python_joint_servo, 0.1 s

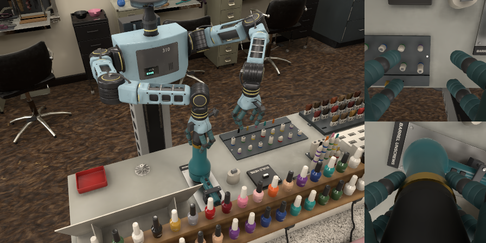R joints 95 11 -95 74 -84 87 -132, 515 -7 194, 0 0 -100, 97 24 0, 40, tips 20 -27 130, 19 29 131, -19 29 131, -19 -28 131. L joints 120 38 -124 90 -66 77 -53, 520 205 226, 0 0 -100, -10 -100 0, 52, tips 19 34 131, 19 -34 131, -19 -34 131, -19 34 131. Torso joints 696. Base. Camera 1233 -399 929, -72 33 -61, 44 90 -4
right.servo_j([1.665, 0.197, -1.666, 1.283, -1.462, 1.523, -2.302])
right.gripper.move(0.040)
right.move_thumb(0.020, -0.027, 0.130)
right.move_index(0.019, 0.029, 0.131)
right.move_middle(-0.019, 0.029, 0.131)
right.move_ring(-0.019, -0.028, 0.131)
left.servo_j([2.093, 0.662, -2.158, 1.568, -1.156, 1.342, -0.930])
left.gripper.move(0.052)
left.move_thumb(0.019, 0.034, 0.131)
left.move_index(0.019, -0.034, 0.131)
left.move_middle(-0.019, -0.034, 0.131)
left.move_ring(-0.019, 0.034, 0.131)
torso.move(0.696)
base.move(0.000, 0.000, 0.000)

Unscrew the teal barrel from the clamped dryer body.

right.servo_j([1.696, 0.196, -1.651, 1.278, -1.439, 1.554, -2.131])
right.gripper.move(0.052)
right.move_thumb(0.020, -0.036, 0.131)
right.move_index(0.019, 0.038, 0.131)
right.move_middle(-0.019, 0.037, 0.131)
right.move_ring(-0.019, -0.037, 0.131)
left.servo_j([2.094, 0.663, -2.159, 1.571, -1.156, 1.342, -0.929])
